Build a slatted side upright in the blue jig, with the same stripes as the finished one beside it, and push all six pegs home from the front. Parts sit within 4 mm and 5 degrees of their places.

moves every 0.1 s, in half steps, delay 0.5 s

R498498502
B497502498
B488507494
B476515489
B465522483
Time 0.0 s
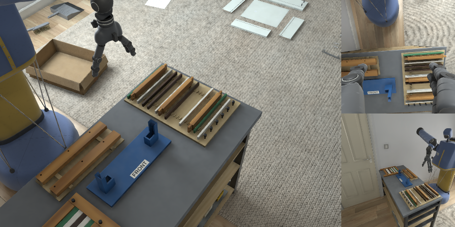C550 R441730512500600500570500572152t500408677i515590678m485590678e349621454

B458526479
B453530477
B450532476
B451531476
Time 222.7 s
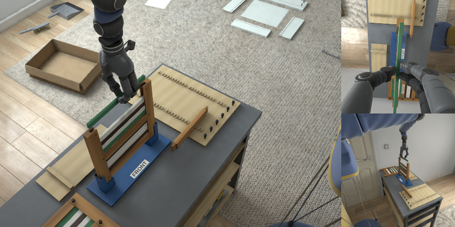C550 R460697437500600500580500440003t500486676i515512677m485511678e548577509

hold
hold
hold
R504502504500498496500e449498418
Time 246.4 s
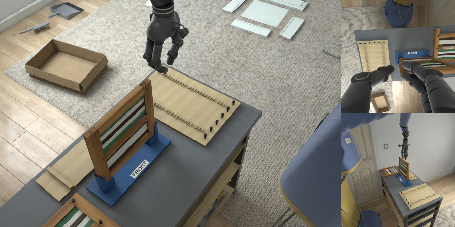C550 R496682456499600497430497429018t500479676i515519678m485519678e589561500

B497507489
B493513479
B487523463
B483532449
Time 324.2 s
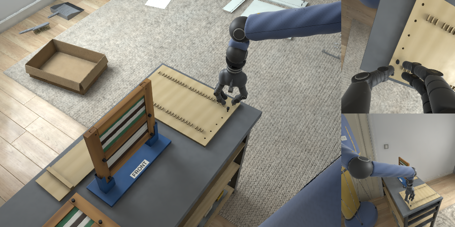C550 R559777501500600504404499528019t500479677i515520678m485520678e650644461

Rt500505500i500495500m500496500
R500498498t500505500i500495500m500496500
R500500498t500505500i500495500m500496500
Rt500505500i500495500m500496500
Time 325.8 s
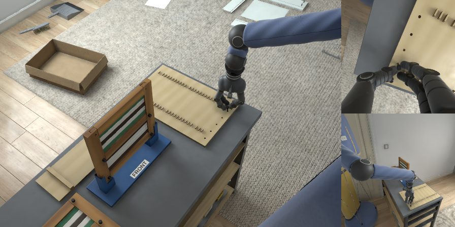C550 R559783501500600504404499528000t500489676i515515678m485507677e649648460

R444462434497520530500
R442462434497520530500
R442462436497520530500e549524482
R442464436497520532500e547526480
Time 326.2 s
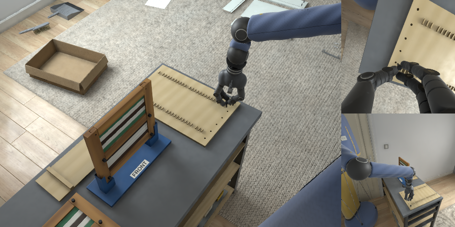C550 R556774498495600504405494532000t500490676i515515679m485505676e654644461

R442464434497520532500e547532476
R442464434497520532500e543538474
R442464434497520532500e539542471
R442464436499520532500e535544469
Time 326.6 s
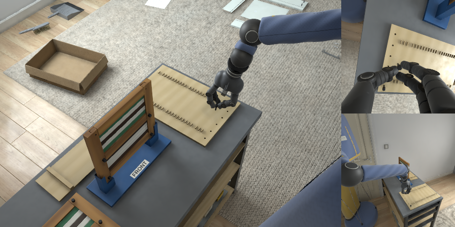C550 R544765485475597505414476545000t500490676i515515679m485505676e666648458

R442466434499520532500e529546469
R442466434499520532500e523550467
R442466432499520532500e519556465
R442466432499520532500e513560462
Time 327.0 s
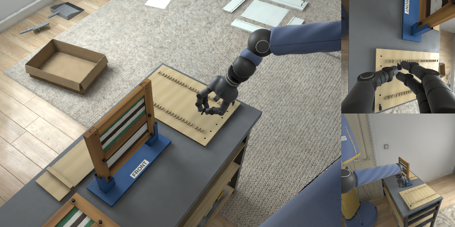C550 R531757471455589509430459558000t500490676i515515679m485505676e675654454

R442468434499520532500e505566460
R440466432499520532500e498572456
R438466432499520532500t500506498i500487495e490578452
R438466432499520532500e480582445
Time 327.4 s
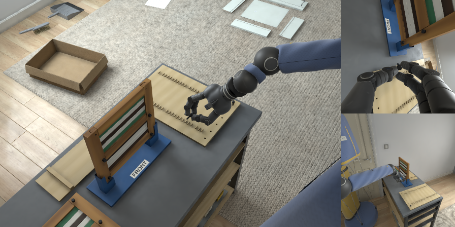C550 R518749458438577516451446568000t500490676i515515679m485505676e680663448

R440468432499520532500e470588441
R440468432499522532500e458594434
R438468432501522532500e445596428
R438468432501522532500e433596419
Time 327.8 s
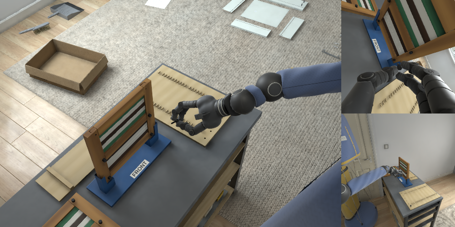C550 R505741444426562526475439575000t500490676i515515679m485505676e679677440

R439468430501522532500e421598409
R440468432501522532500e413594405
R440470434501522530500e406588396
R436470432501524530500e396582388
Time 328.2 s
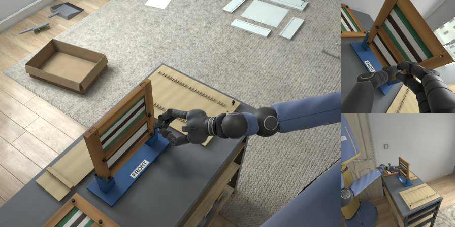C550 R491733430418544536501438578000t500489676i515514679m485504676e672695428

R436468432499524530500e392568386
R436468432499522530500e392556388
R436472446501520526500e397540404
R439478466501516520500e409524429
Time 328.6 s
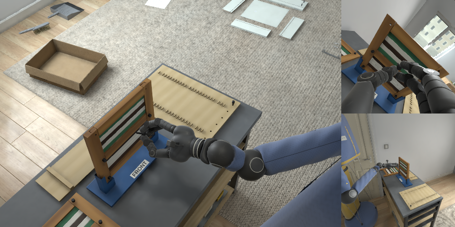C550 R478725416416526549527442577000t500489676i515514679m485504675e655715411

R450486490502510512500e437508464
R464494507e462498491
R482498507500500502500
R494498500
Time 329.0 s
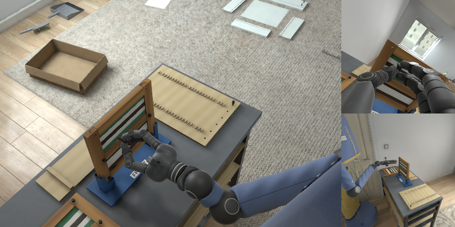C550 R465718402421508561551453572000t500489676i515514679m485504675e632730387

hold
hold
hold
hold
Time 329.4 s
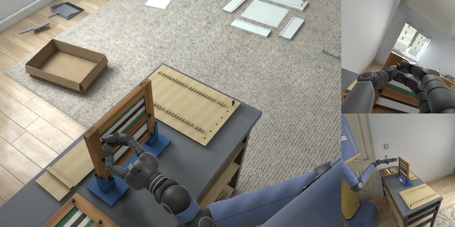C550 R454715400426500567561458567000t500489676i515514679m485504675e618732378

R498500498
hold
R500500496
hold
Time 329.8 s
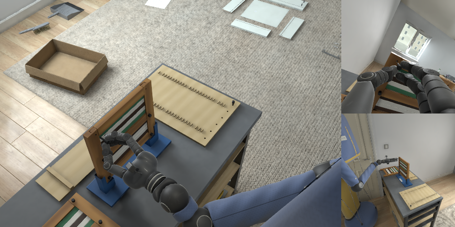C550 R453714400426500567561458567000t500489676i515514679m485504675e618732378

hold
hold
hold
hold
hold
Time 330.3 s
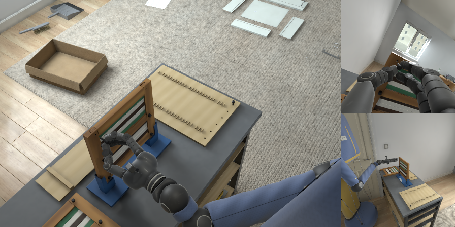C550 R453715400426500567561458567000t500489676i515514679m485504675e618732378

R488498504504502504500
R480500509506502506500
R480500509504500504500
R484498509502500502500
R486498507
R488498506
R488498506e490494512
R488500506
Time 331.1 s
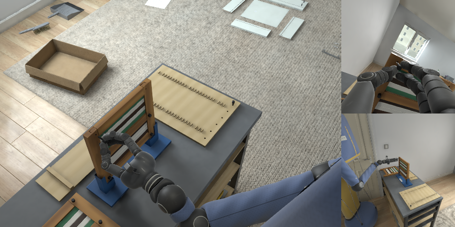C550 R451715401427497568563458566000t500489676i515514679m485504675e616732377

R492500504
hold
hold
hold
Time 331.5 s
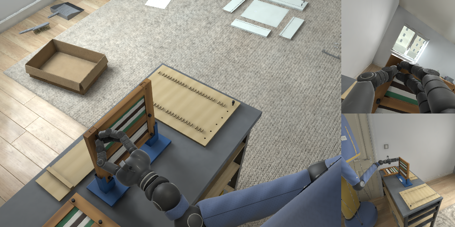C550 R448715403427495568563458566000t500489676i515514679m485504675e613732378

hold
hold
Rt500503499i500494498
Rt500501500i500499500m500499500
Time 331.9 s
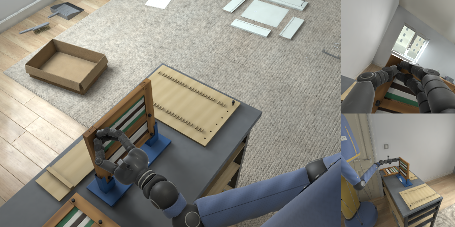C550 R447715405427496568563458566000t500489676i515514679m485504675e612731379

R498498496t500498500i500501500m500502500
Rt500497500i500502500m500503500
R498498498t500496500i500503499m500505500
Rt500493500i500505499m500508501
Rt500493500i500504499m500509502
Rt500493501i500501500m500508502
Rt500494501i500498500
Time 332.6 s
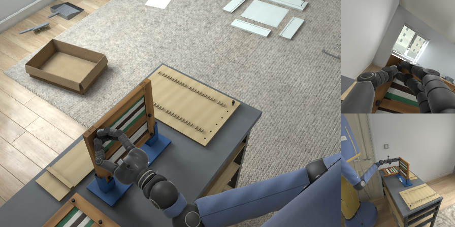C550 R447715404427496568563458566000t500488677i515516679m485504676e612731379

Rm500503501
hold
R500498496
R504498492
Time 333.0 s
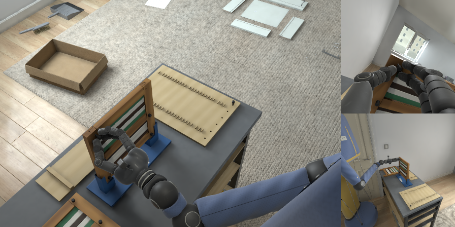C550 R447715405427496568563458566010t500483676i515520678m485512676e612731379

R512498488t500499501m500501500
R517498485t500502500
R519500483t500503500
R515500487
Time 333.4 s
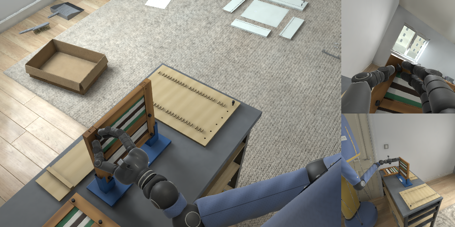C550 R447715404427496568563458566015t500480676i515518678m485517678e612731379

hold
hold
hold
hold
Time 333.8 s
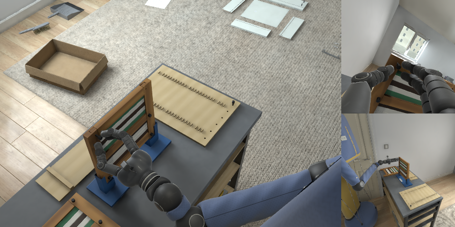C550 R450715402427496568563458566017t500479677i515518678m485517678e614732378

hold
hold
hold
hold
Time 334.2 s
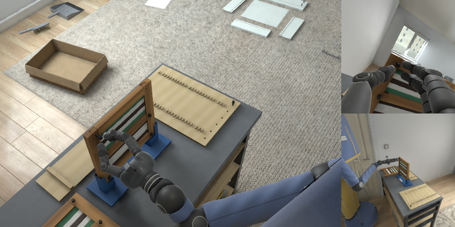C550 R451715401427496568563458566015t500481677i515518678m485518678e616732377

hold
R514488501e511496514
R526480505e521494521
R522482509
R510486508
R498492506
R492496504
R490498502
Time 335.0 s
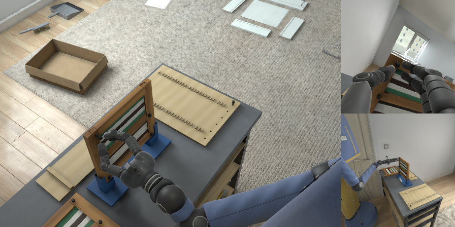C550 R453714401427496568563458566015t500481677i515518678m485518678e617732378

R492498500
R492498500
R492496502
R490498504
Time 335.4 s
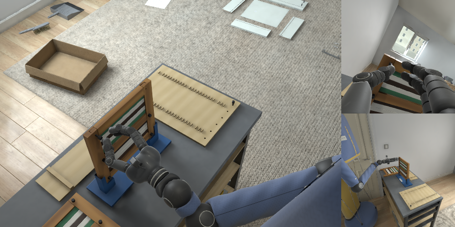C550 R455711404427496568563458566015t500481677i515518678m485518678e619731381

R488498504
R490498504
R492498504
hold
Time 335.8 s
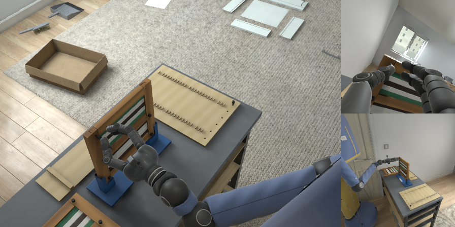C550 R454711405427495568563458566015t500481677i515518678m485518678e618731381

hold
R506498492
R517498485t500497500i500502500m500502500e514502503
R535500477500498498500e530504505
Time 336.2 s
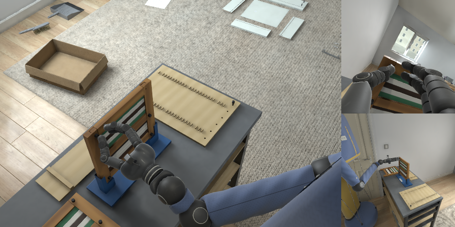C550 R452711406427495568563458566015t500481677i515518678m485518678e616731381

R551506482502496494500e554502512
R562516510503490484500e582486547
R566524544503484474500e603464590
R568530565503480470500e614446610
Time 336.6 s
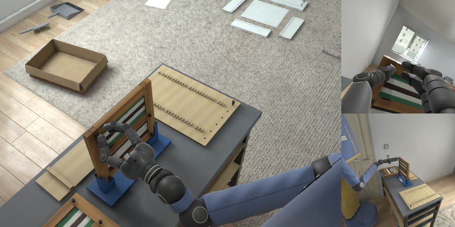C550 R452711406426496568563458566014t500481677i515518678m485518678e617731381

R564532568501478470500e616430614
R564530566501478468500e614416614
R564530564503478468500e608404610
R562530566503478468500e604396604
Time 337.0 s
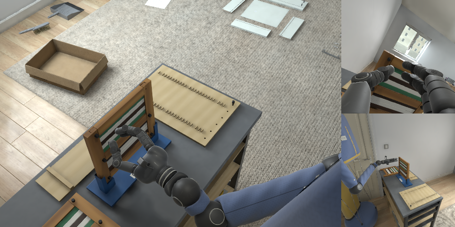C550 R462713404424500565558454568018t500479677i515520678m485519678e628730386

R564530566501478468500e597390596
R564530566501478466500e587388587
R562532568501476466500e573388577
R562532568501476466500e562390568
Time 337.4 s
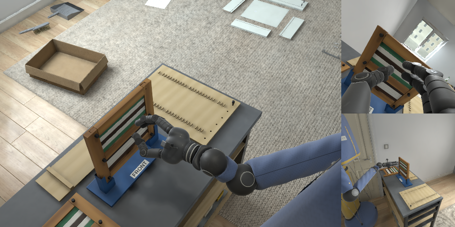C550 R477721419417517553535443574019t500479677i515520678m485519678e653717408

R564532566501478466500e548396560
R564530566499478466500e534404551
R564530568499478466500e524410547
R562530568501478466500e512420542
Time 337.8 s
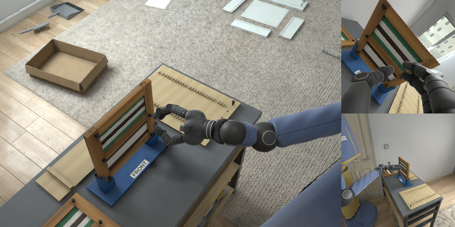C550 R491728433416536541509435576019t500479677i515520678m485519678e673695428

R562532568501478466500e503428538
R562532568501480466500e495432536
R560530566501480466500e487438534
R560528566501480466500e479446531
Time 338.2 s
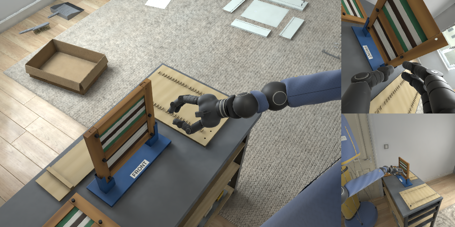C550 R506736448421555528481435574019t500479677i515520678m485519678e683674440

R560530566501480466500e471450531
R558530564501480466500
R560530568501478466500
R560532568501478466500
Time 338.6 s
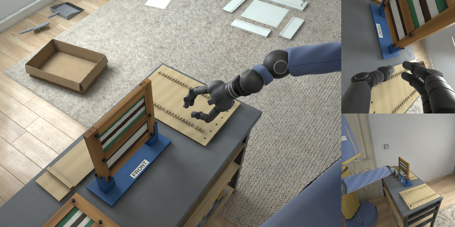C550 R520745463433572518455442568019t500479677i515520678m485519678e686659447

R558530566503480466500e445464528
R560532564503480464500e437466528
R560530566503480464500e431472525
R558530566503480466500e431478521
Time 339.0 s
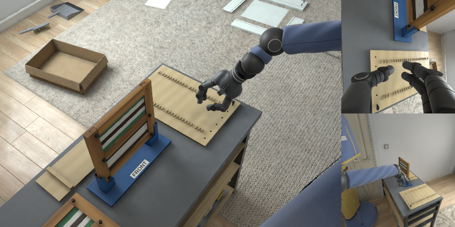C550 R534752477450586510433454559019t500479677i515520678m485519678e681649453

R558532564503480466500e425482519
R552536556503482470500e429492513
R540538548503486476500
R523538527503492484500
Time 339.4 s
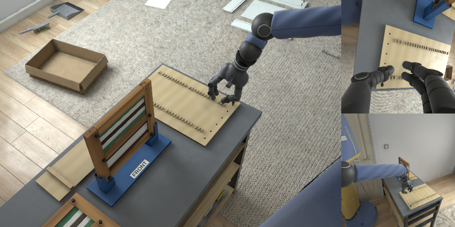C550 R549760492471596505416472546019t500479677i515520678m485519678e672641459

R508532510
R500518500
R498504498
hold
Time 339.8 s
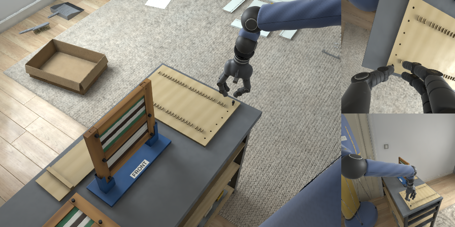C550 R562768506493600503406492532019t500479677i515520678m485519678e658637462

hold
hold
hold
hold
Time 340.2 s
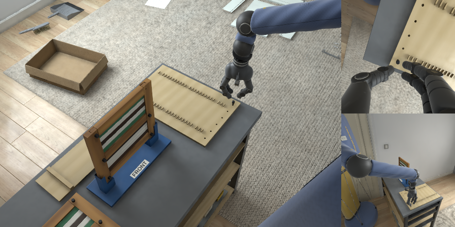C550 R566776510499600504404498529019t500479677i515520678m485519678e652640462

R500494498
hold
hold
hold
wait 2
